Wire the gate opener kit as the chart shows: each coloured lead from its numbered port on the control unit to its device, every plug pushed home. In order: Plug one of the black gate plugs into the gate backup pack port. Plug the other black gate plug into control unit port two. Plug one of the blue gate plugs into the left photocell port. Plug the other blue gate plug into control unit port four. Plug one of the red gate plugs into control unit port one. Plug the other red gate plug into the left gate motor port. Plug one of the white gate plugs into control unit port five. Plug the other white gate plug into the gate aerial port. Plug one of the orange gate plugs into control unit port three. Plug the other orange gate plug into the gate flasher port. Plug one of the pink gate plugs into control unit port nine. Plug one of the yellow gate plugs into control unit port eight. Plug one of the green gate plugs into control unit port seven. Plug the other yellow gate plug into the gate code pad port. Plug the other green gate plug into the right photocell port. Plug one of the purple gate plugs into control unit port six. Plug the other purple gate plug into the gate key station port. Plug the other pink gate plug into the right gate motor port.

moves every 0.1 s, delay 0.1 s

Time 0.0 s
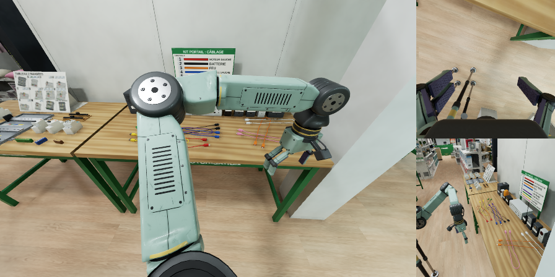C539 R564594328500600500597500525120e474533319 E485539

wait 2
R502501497498499499500
R504502492495496496500
R507503487493494494500e493505501
R509504483490492492500e491505501
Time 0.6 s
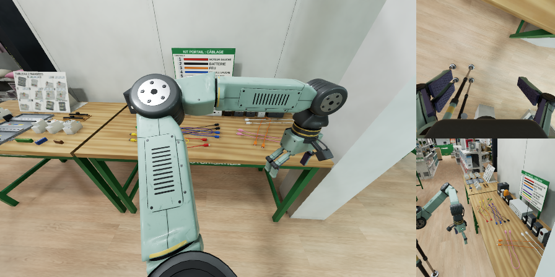C539 R566595324505600494595497530120e473535319 E485539

R512503478486489490500e489508502
R514500474482486489500e486512503
R517495470479483488500e484515503
R520489468475480486500e481517503
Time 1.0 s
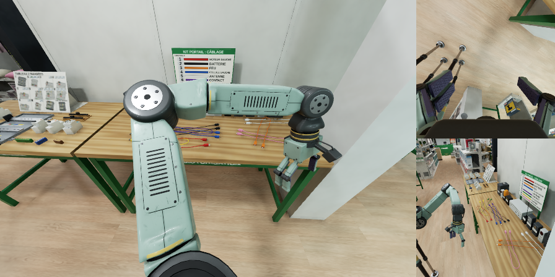C539 R573594312527591470584493553120e467539320 E485539

R521481468470477486500e478520503
R522473471466474486500e476523502
R523464476462471487500e474525500
R521455484458471488500e473526499
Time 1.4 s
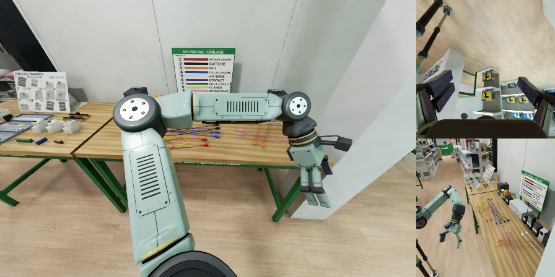C539 R583581300559561448557515581120e458547321 E485539

R518447494453469489500e471530498
R513443507449469491500e470531496
R506442520445469492500e470533493
R499445534441470493500e468534490
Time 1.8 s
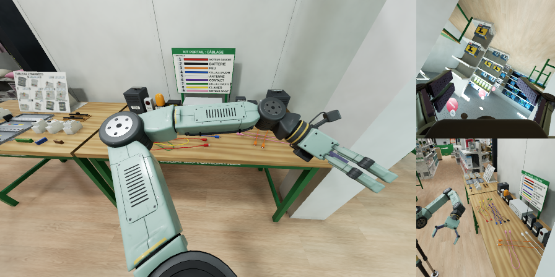C539 R587561303585519451528563573120e446558319 E485539

R490450546436471493500e469539488
R482461556433473493500e470540486
R473475562431476494500
R467492563430479494500
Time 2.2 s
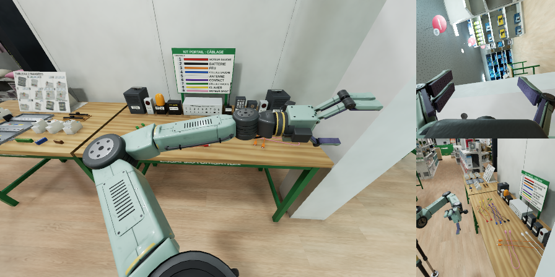C539 R580544325598482491518598496120e433572312 E485539

R462509557431481493500
R459523549432482494500
R459530538434483496500e480523476
R460531526439483497500e481509476
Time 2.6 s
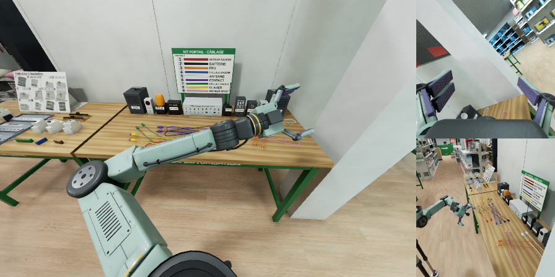C539 R562553348592493539539541417120e423585302 E485539

R460535516445482500500
R457538511451479503500
R454540507458477505500
R451541503463476507500e487486478
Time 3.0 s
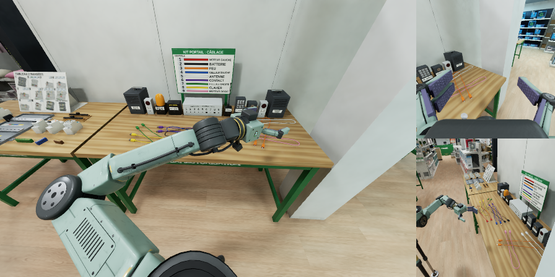C539 R542570352575530559565485425120e416581291 E485539

R451539496467476508500e490489482
R450538489469476508500e491487481
R451533484473477508500e492484480
R451528484477478510500e493483482
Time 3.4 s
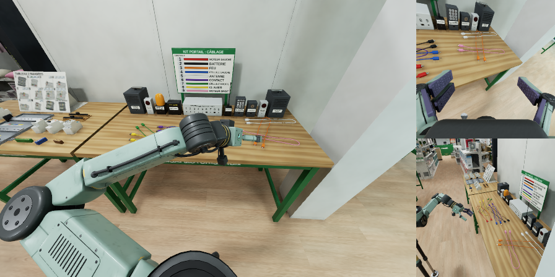C539 R524583348552560561585468458120e411577282 E485539

R451523488483480512500e496482484
R450518494488482515500e497482487
R451513497491484516500e498482489
R455508499493486515500e499483491
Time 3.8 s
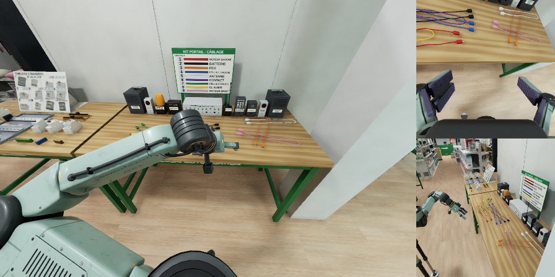C539 R500592344520580557598482491120e409571276 E485539

R460505498495488514500e500484492
R467502497496490512500e500486494
R473501497497492509500e500490494
R480500498498494507500e500494497
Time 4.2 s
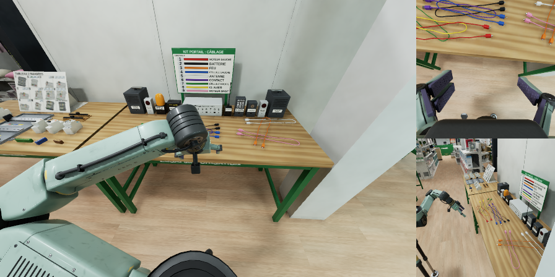C539 R487593343500584554600497505120e409566272 E485539

R488500499498496505500e500495500
R495499500e501495501
R499500500
hold
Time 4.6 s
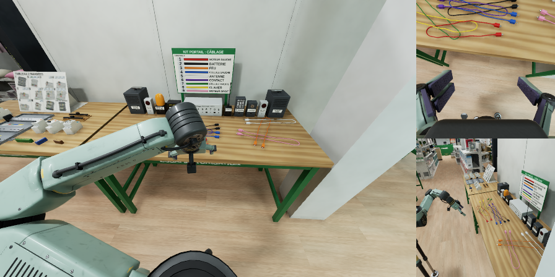C539 R485593342496585553600500507120e409565272 E485539

hold
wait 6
E508506
E528523
E550540
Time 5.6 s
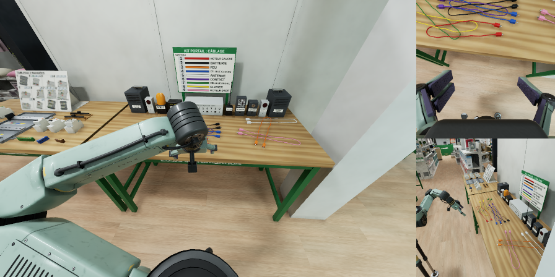C541 R492592343499585553600500501120e412564278 E489541

E560548
E547537
hold
hold
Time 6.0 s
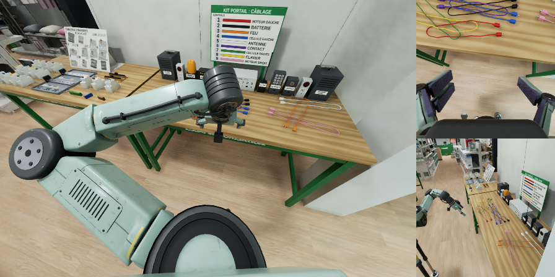C550 R513589344509585552598500483120e422561294 E499550

hold
hold
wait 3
B503502499
B508505497
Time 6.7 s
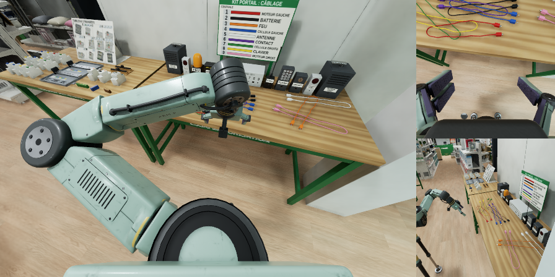C550 R515589344510585552598500481120e423561296 E500550

B515510494
B522515491
B529520488
B536523486
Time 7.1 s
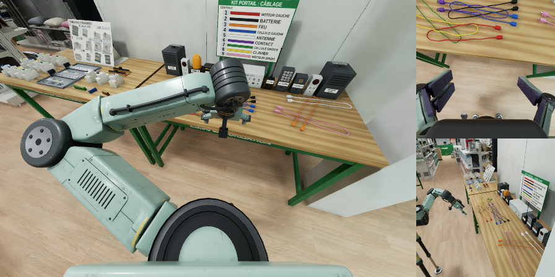C550 R515589344510585552598500482120e422561298 E500550

B542527483
B546530481
B550533479
B553534479
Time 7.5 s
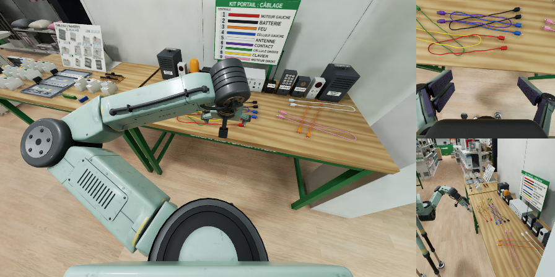C550 R515589344510585552598500482120e423561295 E500550

B557536478
B559538476
B560539476
B559538476
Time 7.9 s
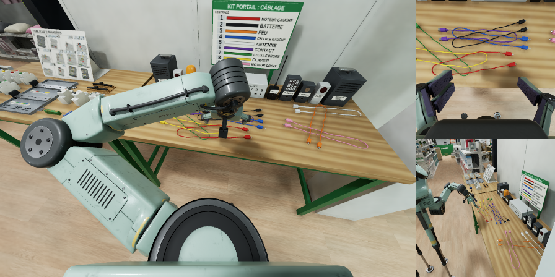C550 R515589344510585552598500482120e422561299 E500550

B558537477
B558537476
B557537477
B554535478
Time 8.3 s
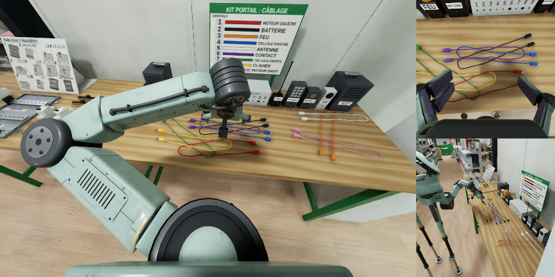C550 R515589344510585552598500482120e423561295 E500550

B550532480
B544529482
B539526484
B534522486
